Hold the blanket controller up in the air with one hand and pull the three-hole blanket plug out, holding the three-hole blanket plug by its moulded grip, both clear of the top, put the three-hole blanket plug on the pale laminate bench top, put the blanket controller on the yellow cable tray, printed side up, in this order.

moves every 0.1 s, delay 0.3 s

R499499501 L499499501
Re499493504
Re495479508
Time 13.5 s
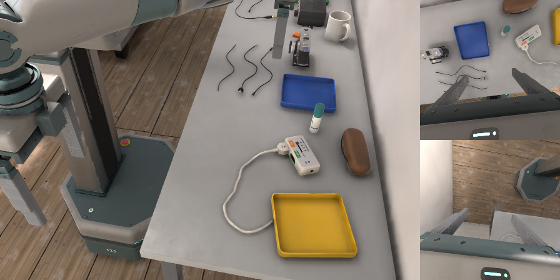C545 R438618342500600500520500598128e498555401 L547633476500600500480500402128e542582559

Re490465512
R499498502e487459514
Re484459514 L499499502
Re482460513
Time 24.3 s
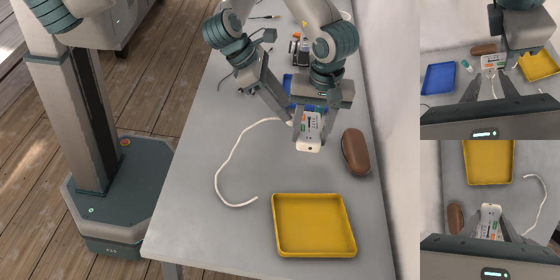C545 R559660408500600500402500520055e511554468 L549652425563577487480500402050e528590515

hold
hold
hold
L499499501500500500460
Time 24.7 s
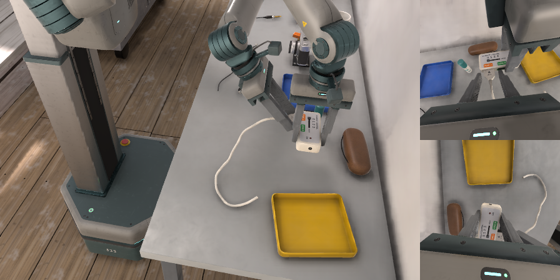C545 R559660408500600500402500520055e511554468 L552658424563577488480501402050e528594515

L499499501500500500460
R499498502 L499499501500500500467
hold
hold
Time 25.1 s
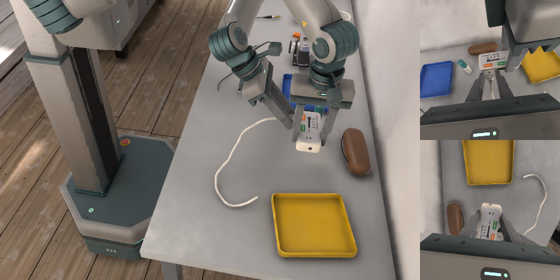C545 R559660408500600500402500520055e511554468 L552658424563577488480501402031e528594515

R500498502500501499500 L498498501
R501498502500502499500 L497499501
R502498501500503498500 L496499501
R503498501499504498500 L494499501500500501500
R505498500499505498500 L492499502
R506497500499506497500 L490498502500500502500
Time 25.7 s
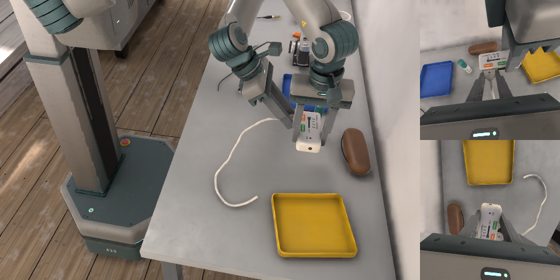C545 R559660408500600500402500520055e511554468 L552658424563577488480501402031e528594515

L487498502
R506497499 L483498502
R506497499498504497500 L481498503
L485498503
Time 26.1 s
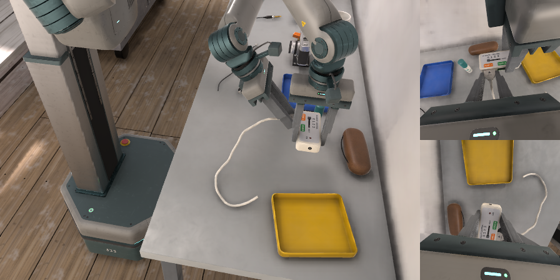C545 R559660408501600500402501522055e511554468 L552658425563577488481501402031e528594515

L492499504
hold
hold
hold
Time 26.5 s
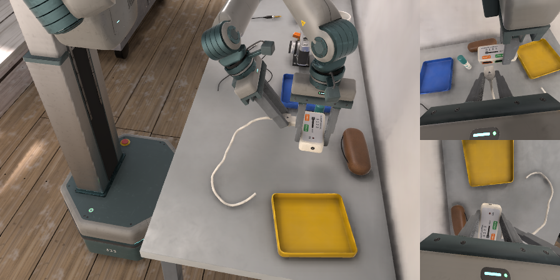C545 R561659408503600499403504526055e511554469 L547658425562578488480501402031e527594514

R498501492500499500500 L497504501500500501500
R497503481500497500500 L496510502
R496507464500495501500e507508463 L494519502500500502500
R496510452501493501500 L492526502500500503500
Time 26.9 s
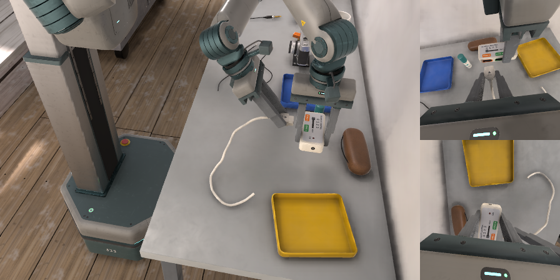C545 R561659407503600498403504525055e511554469 L546658426562578488480501402031e527594514

R496512443501492501500 L490534503500500504500
R495513438501491500500 L488539504500500504500
R494515437500491500500 L488541505500500504500e498530502
R494516437499491500500e505532445 L489539504500500504500
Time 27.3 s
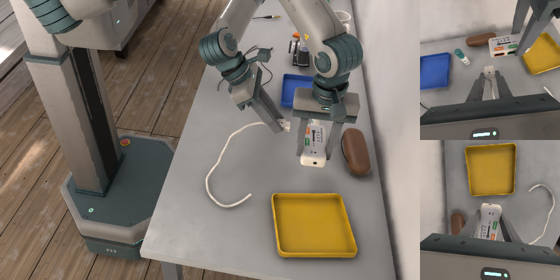C545 R560662396502600499402502520055e512556460 L545665426560579488480500402031e527597514

R495517440499491501500e503536448 L492533504
R495518446500491501500 L495526503500500502500
R496516457500493500500 L497519502
R496512469500495500500 L497513502
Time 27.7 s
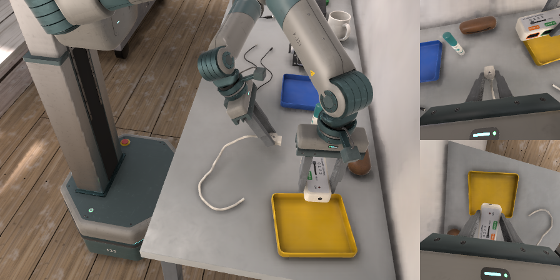C545 R559669372501600500400501508055e514565437 L541680427556582489480500402031e526608515

R498506483 L498507502
hold
hold
hold
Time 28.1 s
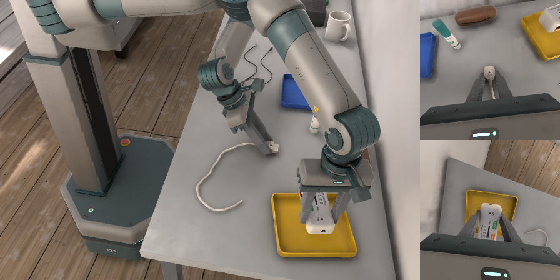C545 R558674359500600501400500501055e514573425 L540686427555583489480500402031e526611515

hold
hold
L499499500500500500525
hold
hold
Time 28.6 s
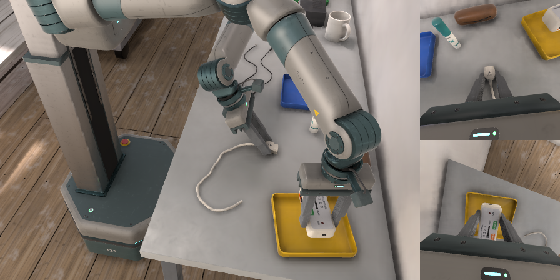C545 R558674359500600500400500501055e514573425 L540686427555583489480500402031e526611515

hold
L499493502
R498498501 L499484502
R498502501 L499469505
R499509501 L498456511
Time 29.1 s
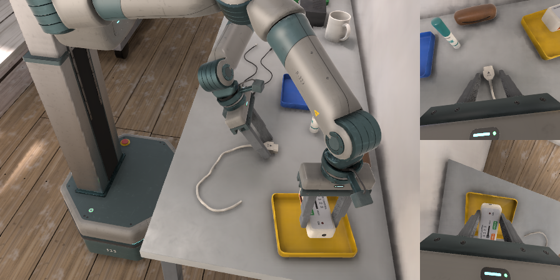C545 R558674359500600500400500501055e514573425 L540686427555583489480500402056e526611515

R499518501 L495451524
R499524502 L492455539e519476531
R499524502 L490464551e521483540
R499520501 L489472557
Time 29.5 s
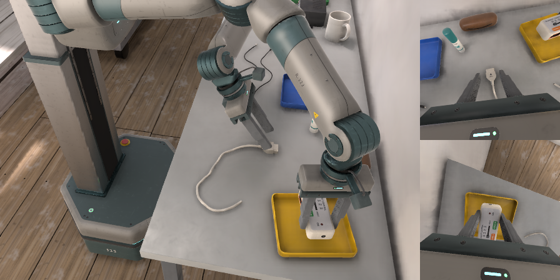C545 R558676359500600500400500501055e514574425 L540676429555583488480499402056e527606516

R499513501 L490478553
L492484542501500500500
L494489528
L496494515
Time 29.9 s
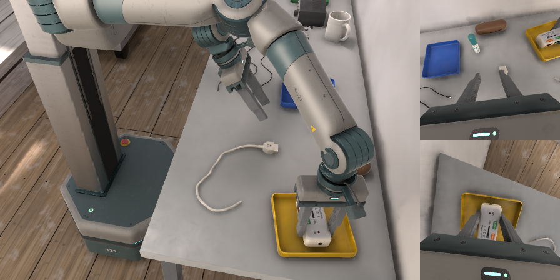C545 R558685359500600500400500501055e514580423 L537663447555583488480499402056e535597531

hold
hold
hold
R499498501500500500525
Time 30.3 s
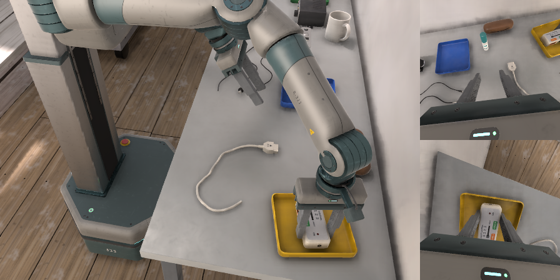C545 R558685359500600500400500501055e514581423 L535661453555583488480500402056e537596536

hold
hold
hold
R499497501
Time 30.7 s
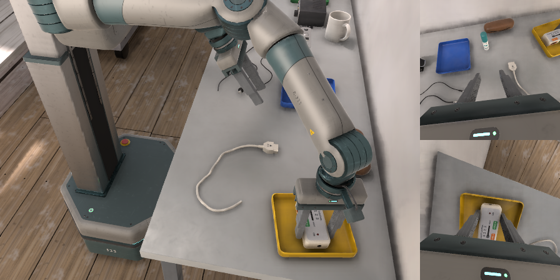C545 R558685359500600500400500501075e514581423 L535661454555583489480500402056e537595536

R499490501
R498479502
R496464503e497477505
R493452505e496468509
R487447509e495460514
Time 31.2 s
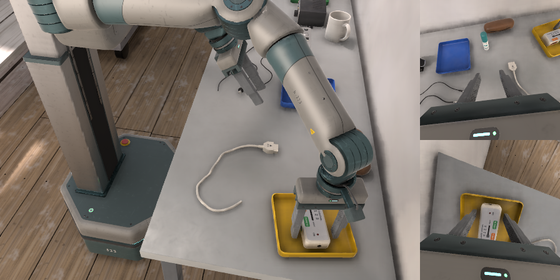C545 R558684359500600500400500501080e514580423 L535661454555583489480500402056e537596536

R481449512
R480460513
R483471511
R489484507
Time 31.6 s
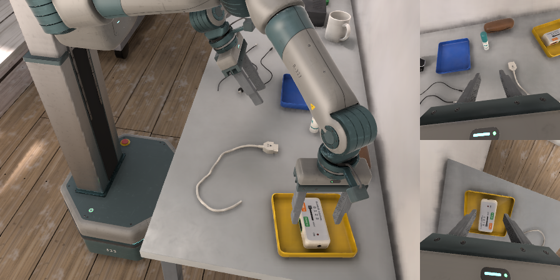C545 R555670360500600500400500501080e513570426 L535661454555583489480500402056e537596536

hold
hold
hold
hold
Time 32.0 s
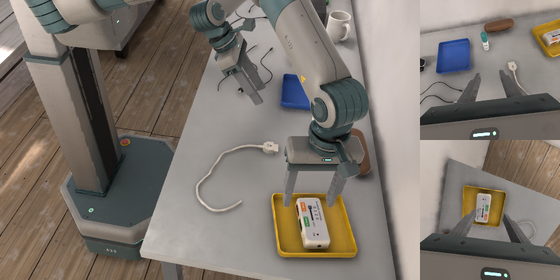C545 R550661363500600500400500501080e512560432 L535661454555583489480500402056e537596536

hold
hold
hold
hold
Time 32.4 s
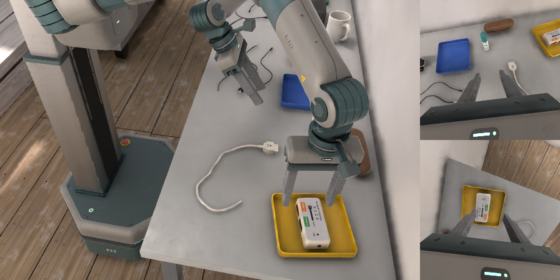C545 R550660363500600500400500501080e512559432 L535661454555583489480500402056e537596536

hold
hold
hold
hold
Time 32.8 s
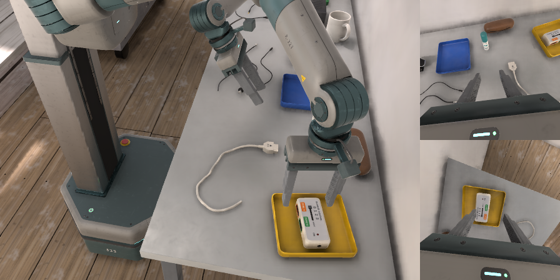C545 R550660363500600500400500501080e512559432 L535661454555583489480500402056e537596536

done
